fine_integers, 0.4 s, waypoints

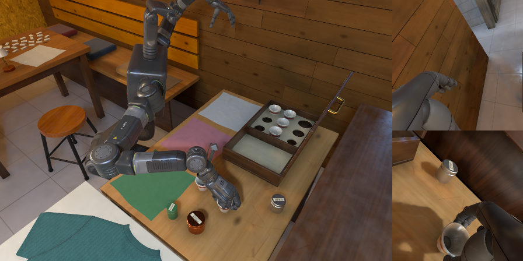R 325 -599 47, 0 0 -100, 86 -52 0, 51, tips 15 13 125, 24 80 126, 7 79 125, -10 40 66, -21 39 60. L 418 319 351, 0 0 -100, -100 0 0, 96, tips 15 12 123, 21 -106 124, 4 -106 125, -13 -107 122, -28 -104 102. Base. Camera 210 -1150 899, 2 75 -67, 100 -5 -2
32525,-59850,4725,-27335,-15461,-24,5128,1464,1319,12459,2381,7955,12562,652,7938,12526,-996,4042,6612,-2105,3870,5954,41806,31875,35147,22223,-22192,19,9600,1503,1201,12308,2110,-10566,12424,400,-10619,12530,-1254,-10691,12154,-2814,-10437,10222,0,0,0

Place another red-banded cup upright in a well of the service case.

32547,-59823,4704,-27413,-15347,-19,3438,1489,1865,12342,2384,7681,12497,651,7418,12413,-993,4039,6089,-2105,3870,5654,41840,31901,35128,22211,-22178,24,9600,1503,1201,12308,2110,-10566,12424,400,-10619,12530,-1254,-10691,12154,-2814,-10437,10222,-23,5,-3
